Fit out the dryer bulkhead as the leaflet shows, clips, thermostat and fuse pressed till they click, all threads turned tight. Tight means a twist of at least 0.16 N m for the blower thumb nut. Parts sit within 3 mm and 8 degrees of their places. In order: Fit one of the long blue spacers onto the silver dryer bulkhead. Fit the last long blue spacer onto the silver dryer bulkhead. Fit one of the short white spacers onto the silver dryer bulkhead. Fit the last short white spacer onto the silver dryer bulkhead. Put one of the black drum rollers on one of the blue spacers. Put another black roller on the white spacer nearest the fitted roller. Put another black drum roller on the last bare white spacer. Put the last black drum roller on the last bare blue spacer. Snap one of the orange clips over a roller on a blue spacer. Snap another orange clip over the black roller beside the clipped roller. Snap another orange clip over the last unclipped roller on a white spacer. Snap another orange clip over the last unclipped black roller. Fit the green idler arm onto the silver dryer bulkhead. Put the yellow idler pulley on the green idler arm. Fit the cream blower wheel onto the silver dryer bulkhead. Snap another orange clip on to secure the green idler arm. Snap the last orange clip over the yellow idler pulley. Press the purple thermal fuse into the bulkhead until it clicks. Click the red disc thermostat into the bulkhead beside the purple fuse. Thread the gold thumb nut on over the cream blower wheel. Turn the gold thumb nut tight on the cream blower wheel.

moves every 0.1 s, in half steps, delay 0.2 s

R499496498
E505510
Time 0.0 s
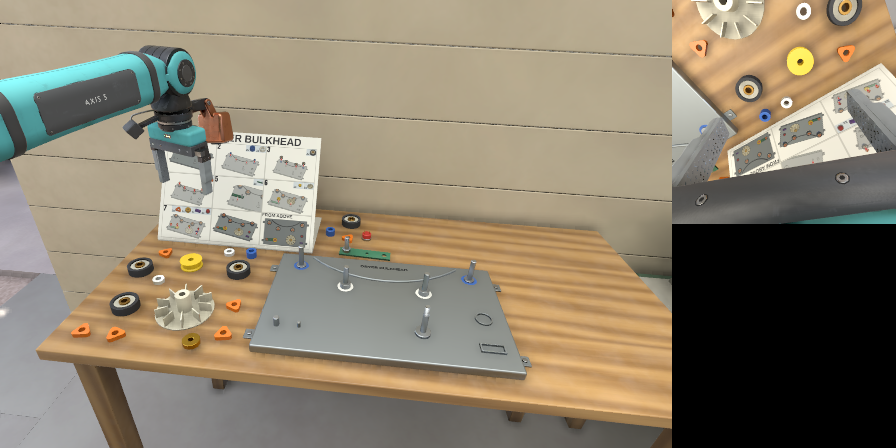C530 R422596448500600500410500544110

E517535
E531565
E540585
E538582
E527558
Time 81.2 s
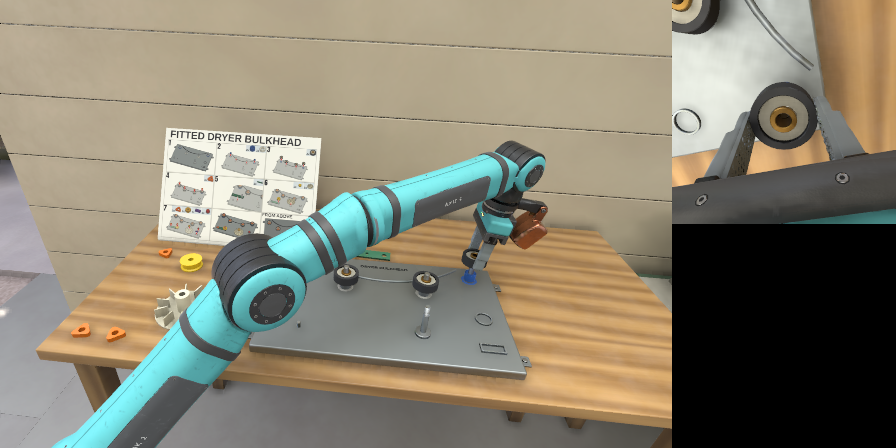C530 R583634440486599500504500600054

R498522500
R498504500
hold
hold
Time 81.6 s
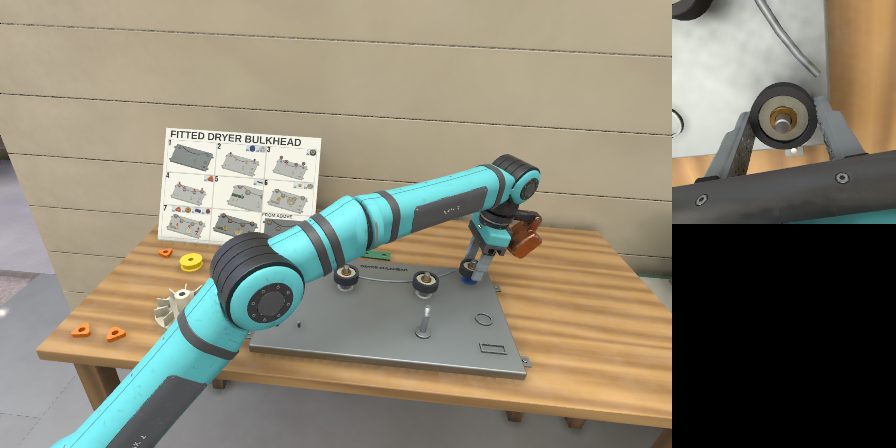C530 R583640440486599500500500600054

R498500498500500500513
hold
hold
hold
R496480500
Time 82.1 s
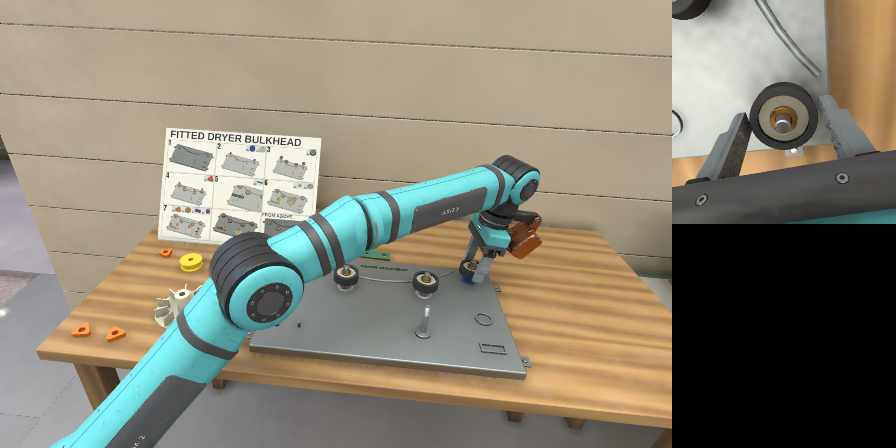C530 R583641440486599500500500600067

R494460500500502498500
R474442496500506498500
R440434490500510496500
R404442483500512496477
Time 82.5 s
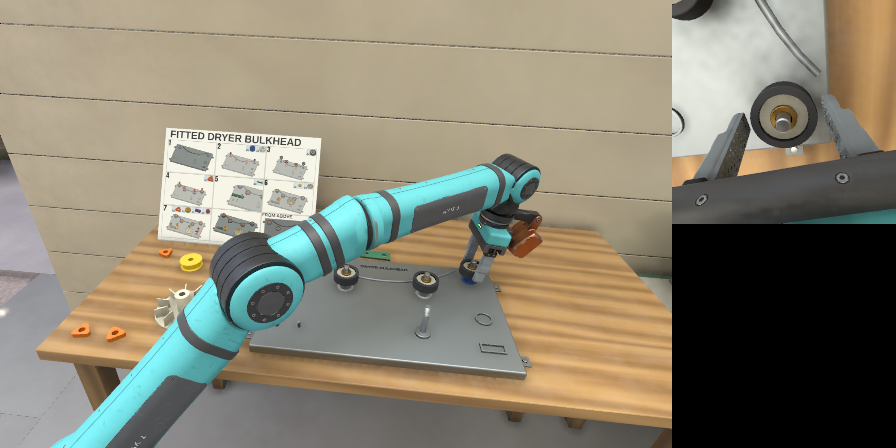C530 R582636440486599500501500600067

R379460480500512496500
R369482477500512496500
R366494475500514496500
R363496476500514496500
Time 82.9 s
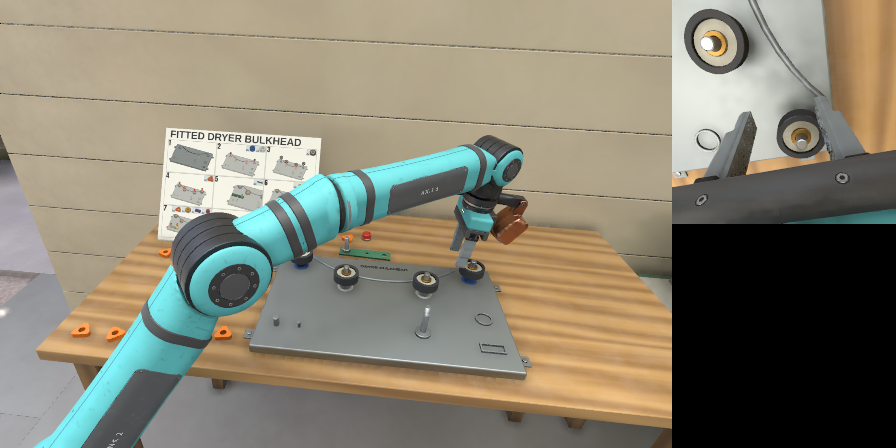C530 R566629437488599501508500600044

R365494477500514496500
R366496476499514496500
R365496477500514498500
R364496476500514498500
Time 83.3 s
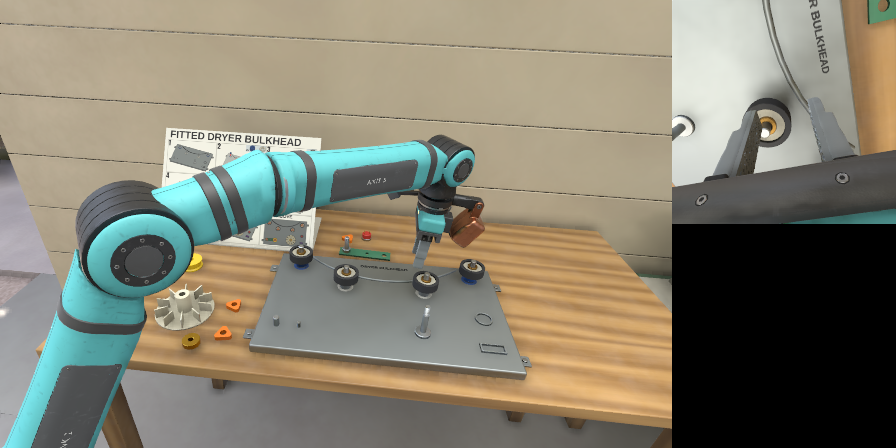C530 R543629433491600501516500599044

R365494476500512498500
R364494478499512496500
R365494478499514496500
R364496478499514496500
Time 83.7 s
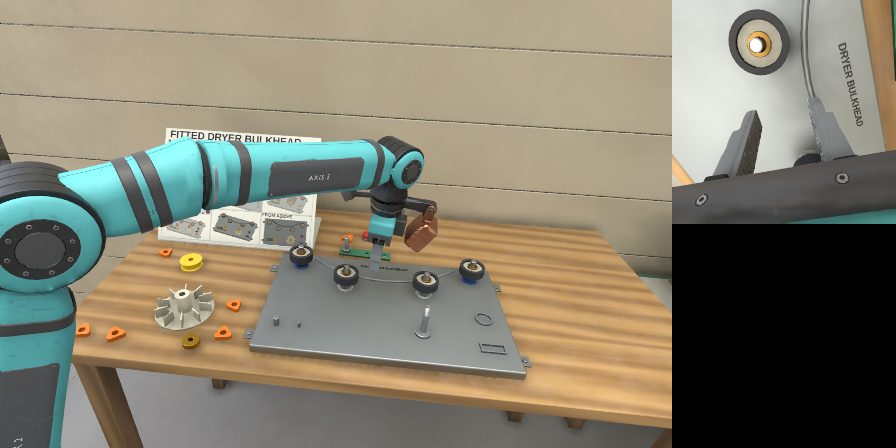C530 R519629429493600502525500597044

R366496476499514496500
R364496476499514498500
R365496476499514498500
R366496476499514498500
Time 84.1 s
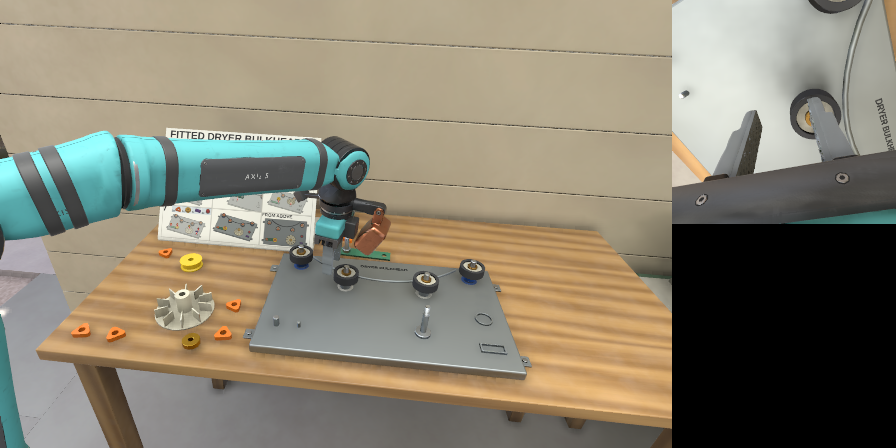C530 R495629425496600502533500594044

R366496475499512496500
R365502476498512496500
R368512477498514496500
R385532480499514498500
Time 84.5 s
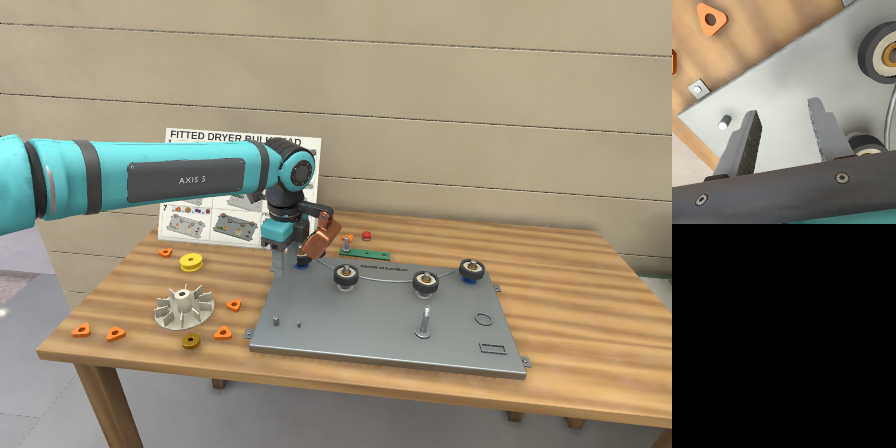C530 R472629421498600501541500591044

R413552485499512498500
R443562489498508501500
R470556496498506501500
R487536498
